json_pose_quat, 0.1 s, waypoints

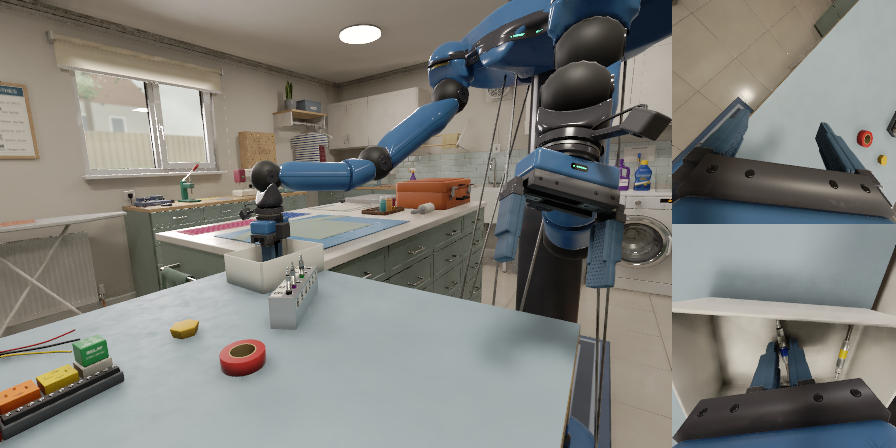R 688 -73 21, 0 0 -100, -67 -74 0, 17. L 442 459 143, 42 27 -87, 87 -39 30, 94. Camera 775 722 256, -30 -94 -17, -95 31 -4
{"right": {"position": [0.688, -0.073, 0.021], "rotation": [0.001, 0.933, -0.360, -0.001], "gripper": 0.017}, "left": {"position": [0.442, 0.459, 0.143], "rotation": [0.010, 0.793, 0.552, 0.257], "gripper": 0.094}}

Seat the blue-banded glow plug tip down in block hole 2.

{"right": {"position": [0.700, -0.083, 0.018], "rotation": [-0.006, 0.933, -0.360, 0.002]}}
